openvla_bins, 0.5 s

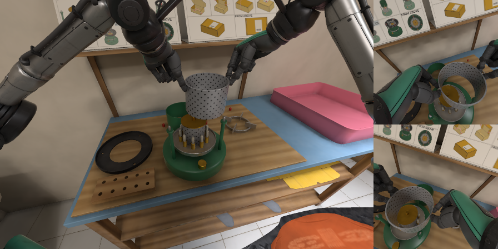R 130 -135 396, -36 79 50, -18 -59 79, 0, tips 15 37 124, 16 57 126, 6 44 74, -10 40 66, -20 35 60. L -11 -110 374, 43 65 62, 27 57 -78, 0, tips 15 -37 124, 16 -57 126, 6 -43 74, -10 -40 66, -19 -34 61. Base. Head 17 29. Camera 463, -4 -80 -60

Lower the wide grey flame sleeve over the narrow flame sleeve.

106 152 146 128 130 129 0 128 128 128 128 128 128 128 128 128 128 128 128 128 128 128 105 151 147 128 130 129 0 128 128 128 128 128 128 128 128 128 128 128 128 128 128 128 128 128 128 128 128
